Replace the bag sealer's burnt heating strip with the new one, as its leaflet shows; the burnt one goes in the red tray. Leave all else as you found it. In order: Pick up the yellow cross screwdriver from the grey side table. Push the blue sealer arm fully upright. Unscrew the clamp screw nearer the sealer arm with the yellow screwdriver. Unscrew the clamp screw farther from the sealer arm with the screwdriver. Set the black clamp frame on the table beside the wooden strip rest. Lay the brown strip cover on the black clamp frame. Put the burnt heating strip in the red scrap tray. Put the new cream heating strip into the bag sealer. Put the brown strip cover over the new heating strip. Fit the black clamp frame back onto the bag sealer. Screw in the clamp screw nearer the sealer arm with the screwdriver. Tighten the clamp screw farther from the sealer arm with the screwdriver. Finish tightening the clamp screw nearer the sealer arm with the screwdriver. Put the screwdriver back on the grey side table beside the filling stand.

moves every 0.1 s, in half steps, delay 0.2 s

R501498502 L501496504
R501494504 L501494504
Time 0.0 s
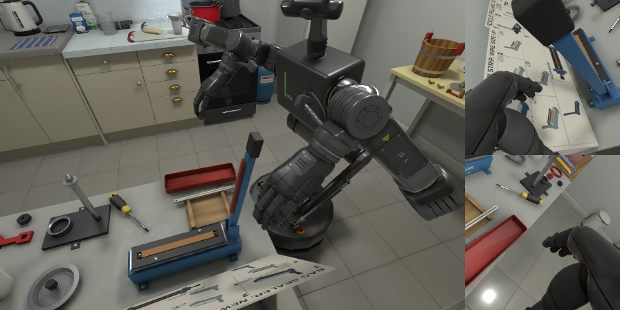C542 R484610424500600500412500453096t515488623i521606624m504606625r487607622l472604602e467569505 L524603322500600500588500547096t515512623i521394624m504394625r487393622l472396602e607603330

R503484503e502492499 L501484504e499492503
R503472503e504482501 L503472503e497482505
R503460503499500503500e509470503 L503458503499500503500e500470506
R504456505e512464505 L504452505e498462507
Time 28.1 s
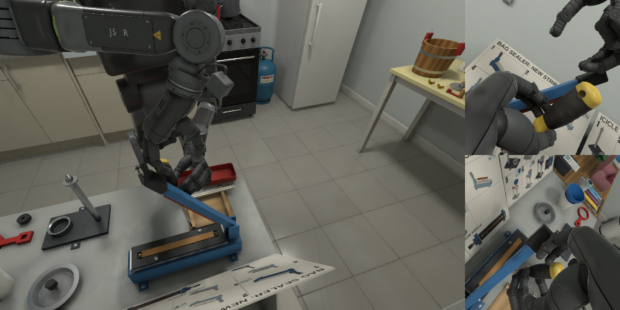C542 R474582333517598504405517474052t515513624i524580625m506581625r490540566l478540560e416524358 L468609336456510411413521545021t514472624i524436625m507436625r490457556l478459551e476619467

R503518501 L531522492524476522500e524490476
R500530500 L520514496517484514500e517492482
R498548501 L513508494509492508500e507496487
R500558500 Li499505499m499506498
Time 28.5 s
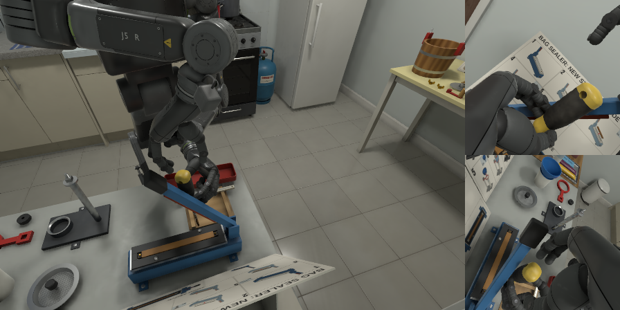C542 R475585333517599502402517487052t515513624i524580625m506581625r490540566l478540560e419526360 L475614335470517406405500531020t514473624i524439625m507437625r490457556l478459551e481617463

R500556500e499524498 L505500494
R499544498e502518499 Lt505480494i499502499
R501524497i500501500e498510501
Re498504501
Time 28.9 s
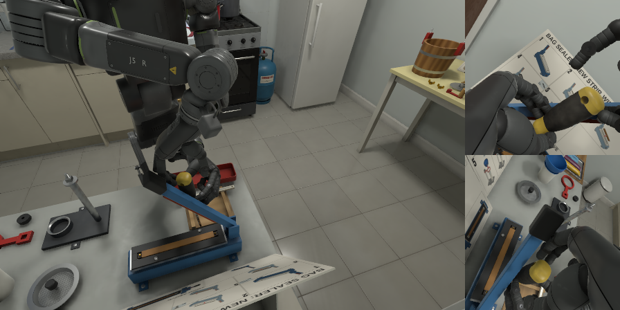C542 R475596333517599502402517487052t515513624i523580625m506581625r490540566l478540560e420531359 L475615335470518406405498530021t513474624i523440624m506438625r490457556l478459551e481617462

Ri501501500
Ri501500500
hold
R501500497
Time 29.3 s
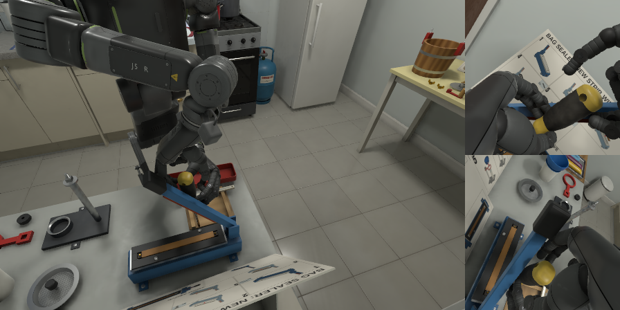C542 R475597333517599502402517488053t515513624i523581625m506581625r490540566l478540560e420531359 L475615335470518406405498530021t514474624i523439624m506438625r490457556l478459551e481617462

R501504496502498499500 L506500494
R501506496i501499500 L508502491501500502500
R501508496 L509504489501500504500
R502508493 L510506486501500504500
R502508493i501499500 L512510486502500506500
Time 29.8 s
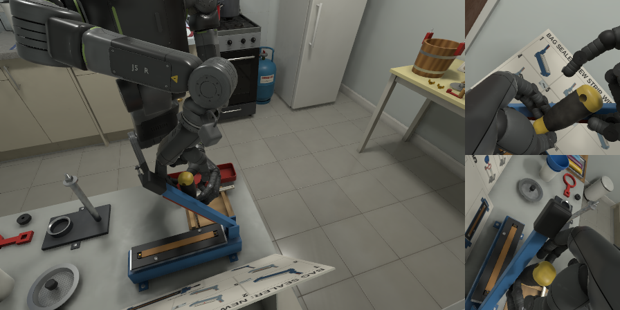C542 R475598333517598502402517487053t515513624i523581625m506581625r490540566l478540560e420532359 L476615335470518406405496530020t514475624i523440623m506439624r490457556l478459551e481617462

R502508493 L512512484
R504510492 L510516484503500503500t506478495i500500501m500503499
R503510491i501499500 L510516484t503478495i500503500m500504499
R503510491 L508516485
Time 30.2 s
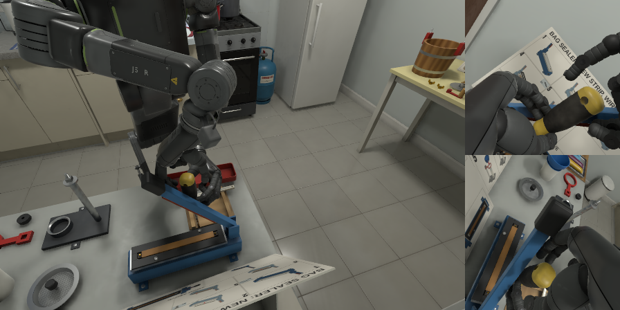C542 R475599333517598502402517487053t515513624i524581625m506581625r490540566l478540560e420533359 L476616334470517406405494529020t514477625i523443623m507441623r490457556l478459551e481617462

R503510491 L508516485
R505510490502496499500i501498500 L506514486
R505508490
hold
